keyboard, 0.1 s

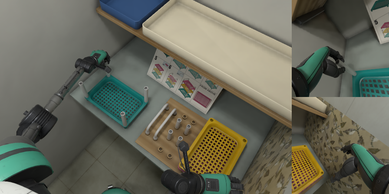R 241 772 118, 34 94 9, 94 -33 -11, 96, tips 15 -12 123, 21 106 124, 4 106 125, -13 107 122, -28 104 102. L -220 941 752, 7 97 25, -28 26 -93, 13, tips 15 -31 124, 24 -58 125, 6 -58 125, -10 -43 56, -22 -42 51. Camera 1094, 0 87 50, 100 0 0

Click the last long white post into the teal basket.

L> f4 x13
